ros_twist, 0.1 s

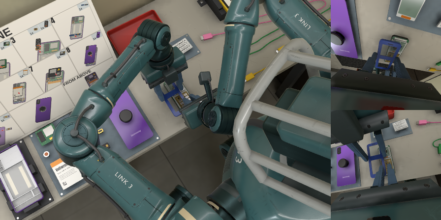R 320 -20 65, 59 -12 -80, -20 -98 0, 10. L 378 -4 54, -33 5 -94, -19 -98 1, 49. Base. Camera 92 280 1059, 24 -22 -94, -68 -73 0

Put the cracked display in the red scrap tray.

right_twist: {linear: {x: 0.068, y: -0.013, z: -0.016}, angular: {x: 0.06, y: 0.60, z: 0.01}}
right_gripper: {position: 0.042}
left_twist: {linear: {x: 0.022, y: 0.233, z: 0.038}, angular: {x: 0.00, y: 0.00, z: 0.00}}
left_gripper: {position: 0.040}
cmd_vel: {linear: {x: 0.000, y: 0.000}, angular: {z: 0.00}}
